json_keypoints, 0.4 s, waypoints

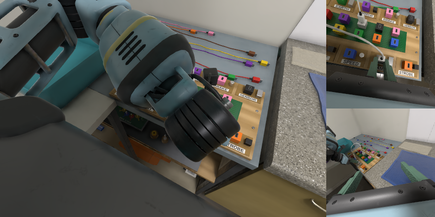R 412 -353 1101, 59 70 -40, 77 -64 1, 110. L 419 35 912, 58 -1 -81, 0 -100 1, 17. Base. Head 28 55. Camera 191 34 1253, 51 27 -82, 47 -88 0
{"right": {"points": [341.1, -437.5, 1149.3, 361.7, -311.6, 1100.6, 461.6, -394.7, 1101.7]}, "left": {"points": [348.9, 35.7, 1009.3, 418.5, 16.5, 911.8, 418.6, 53.2, 911.5]}, "base": [0.0, 0.0, 0.000], "head": [0.489, 0.961]}

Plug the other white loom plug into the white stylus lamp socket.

{"right": {"points": [342.8, -437.5, 1148.7, 363.3, -311.7, 1100.0, 463.3, -394.8, 1101.0]}, "left": {"points": [348.9, 35.7, 1004.3, 418.5, 24.8, 906.7, 418.6, 44.8, 906.6]}}
